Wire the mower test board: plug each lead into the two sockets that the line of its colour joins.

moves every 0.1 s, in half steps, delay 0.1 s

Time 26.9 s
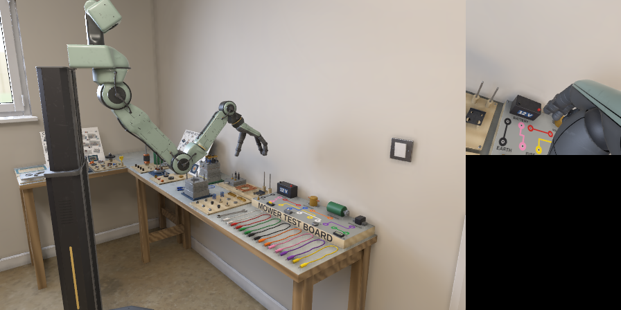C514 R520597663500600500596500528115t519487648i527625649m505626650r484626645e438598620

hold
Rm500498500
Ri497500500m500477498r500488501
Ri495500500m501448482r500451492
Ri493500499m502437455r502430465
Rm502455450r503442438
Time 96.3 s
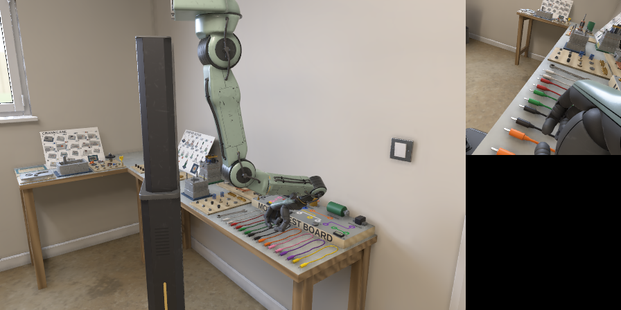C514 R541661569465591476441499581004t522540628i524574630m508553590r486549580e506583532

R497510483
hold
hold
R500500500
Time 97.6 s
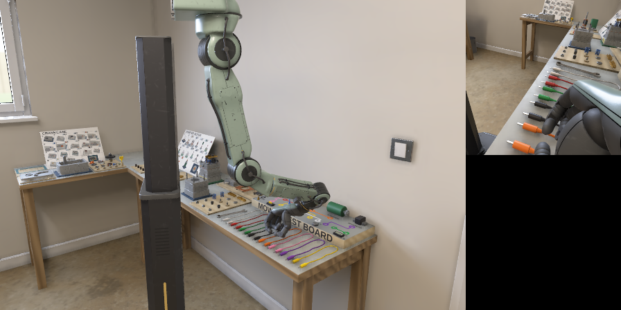C514 R540663566463589472441500580004t522540628i524574630m508553590r486549580e509583533

Re500514500
hold
hold
R498518497
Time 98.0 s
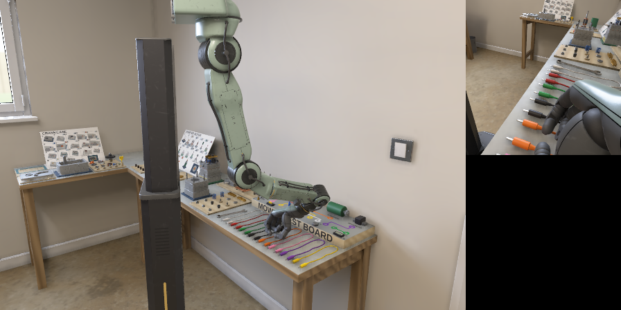C514 R540665566463589472441500580004t522540628i524574630m508553590r486549580e509585533

R495534496
R498534497
R499528498
R500516500500500500500
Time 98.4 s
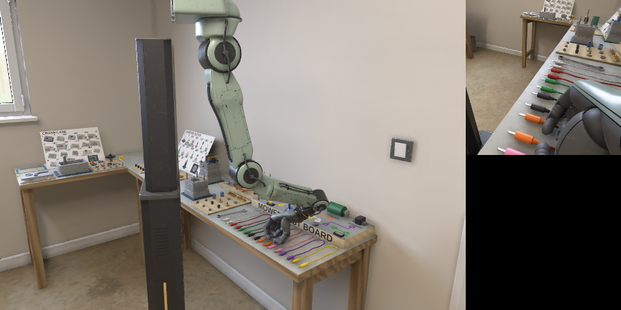C514 R540671566462588472441500580004t522540628i524574630m508553590r486549580e511584534

hold
Rt499499501
Rt499502500i500497499m500500498r500500499
Rt500504499i501495498m500499496r500500496
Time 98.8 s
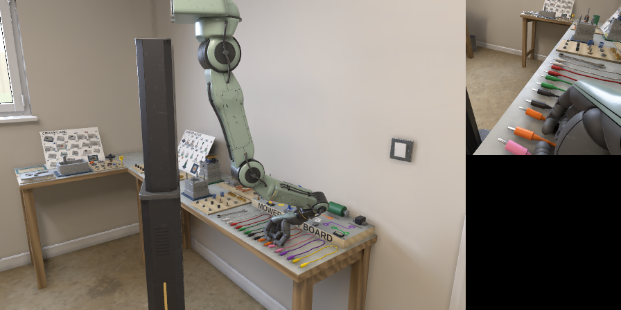C514 R540672566462588472441500580004t523540628i524574630m508553590r486549579e512584534

Rt500505498i501494498
Rt499498501i499502501m500500502r500500502
Rt498496502
Rt498495503i498505503
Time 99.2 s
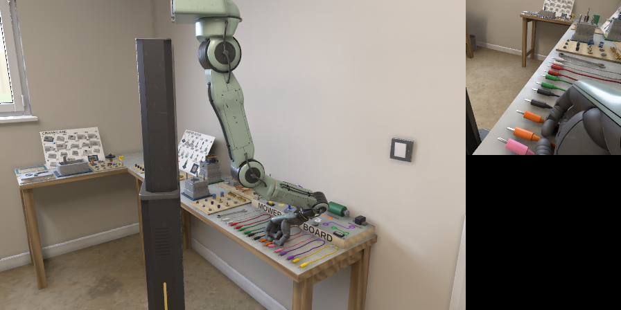C514 R540672566462588472441500580000t523542627i524570629m508552588r486548578e512584534

Ri499504502
Rt498495502i499504502
Rt499501501i500499501
Rt499504501i500496501
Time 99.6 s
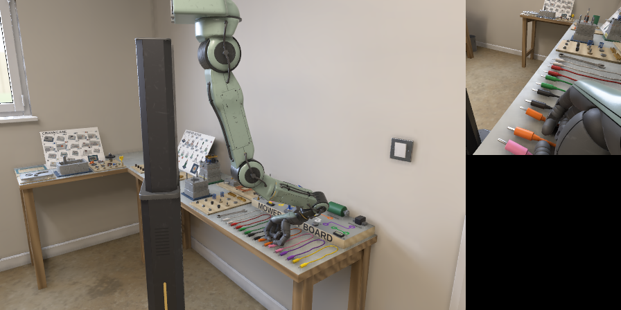C514 R540672566462588472441500580003t523540628i524573630m508552589r486549580e512584534

R500502500i500495500
R499504498t499504500i501495500
Rt499503500i501494500
Rt499503500i501495500
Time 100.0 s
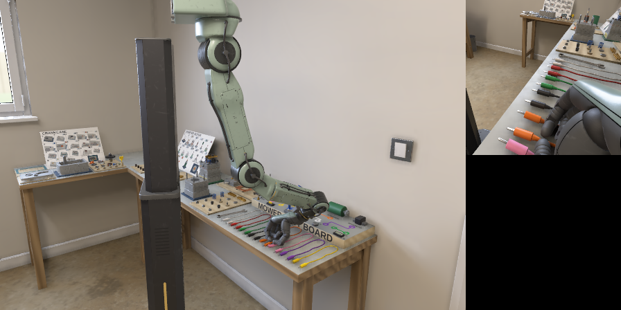C514 R540672566462588472441500581000t523544629i525568631m508552589r486549580e512584534

Rt499503500i501495499
Rt499503500i501495499
R498500501t499504500i500495499
R497488499t499500499i500499499
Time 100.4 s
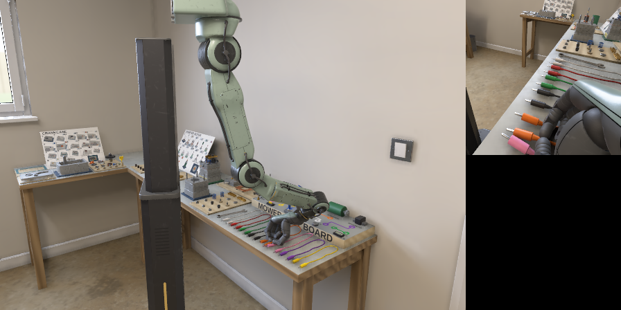C514 R540672566462588472441500581000t524546629i525564631m508552589r486549580e512584534

R497474499t499504497i500495497m500500499r500500499
R500466500t500507496i502492495m500499496r500500496
R500470500t500506498i501493497
R497484499t500506497m500500496r500500496
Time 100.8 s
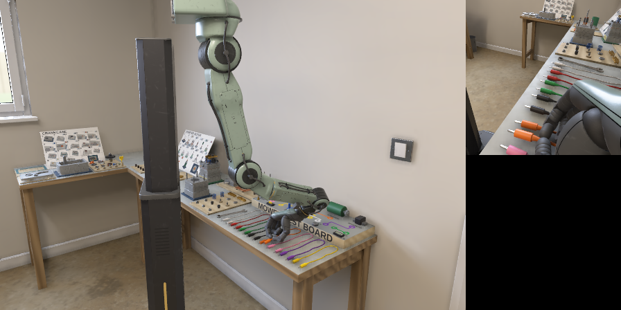C514 R540666566463589472441500581000t523546629i525563631m508552587r486549577e508585533

R500496500t500505498i501495497m500500496r500500497
Rm500500496r500500497
Rm500500496r500501497
Rm500500496r500501497
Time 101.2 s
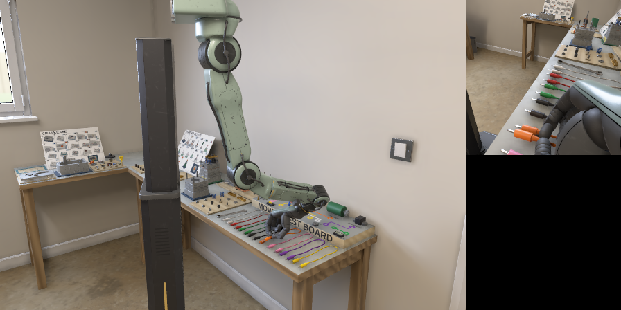C514 R540665566462588472441500580000t523546629i525563631m508552582r486549573e508585533

R501494502501502497500t500507497i501493496m500501497r500501497
R509474506504502488500t501511495i502490494r500501498
R521454511513504478500t501513493i502488492m500501498r500501498
R536442520516506469500i502487492m500501498r500501498
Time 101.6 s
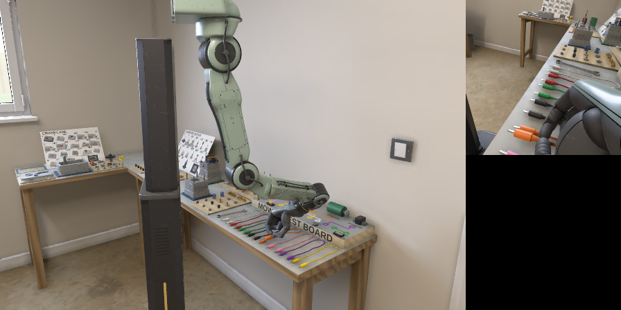C514 R542661567468591475442501581000t524546629i527563632m508553578r486550570e503586531

R551438530519508462500t501516490i501484489
R566442539522508459500t502518489i503482488m500501499r500501499
R580450547522510456500t503521487i505480485
R587458550522510456500t503523485i505478483
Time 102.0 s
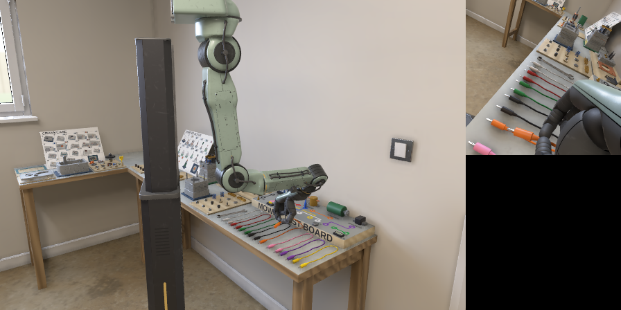C514 R555648575495599491448505585000t523547629i525563631m508554576r486552568e497587529

R590464551522508456500t504525483i506476481
R591468553524508455500
R591472553524510455500
R592478554523510453500
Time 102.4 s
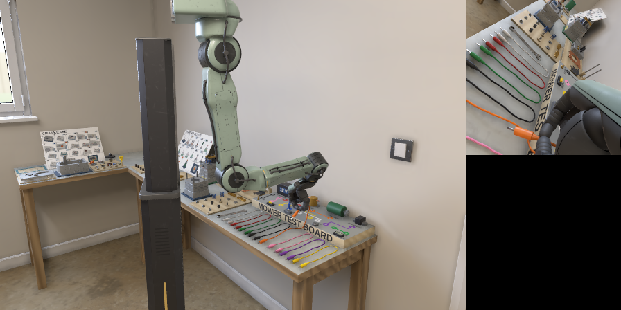C514 R577640587528596507456506589000t523547629i525563631m508554576r486552568e498587529

R592482554523508453500
R591492553526508454500
R587504550526510454500
R576520545524510455500
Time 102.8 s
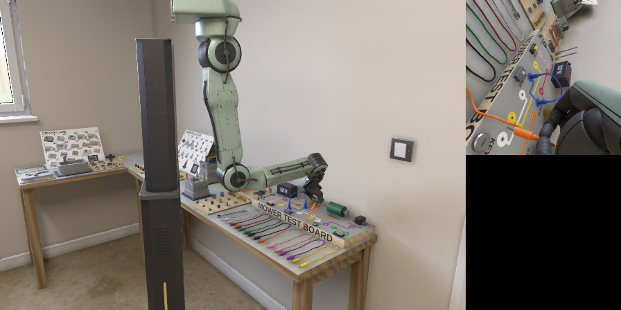C514 R598637599558579520464504593000t523547629i525563631m508554576r486552568e500586530

R566534539521508457500
R546538526516508465500
R527536514509508473500
R510524505505504485500
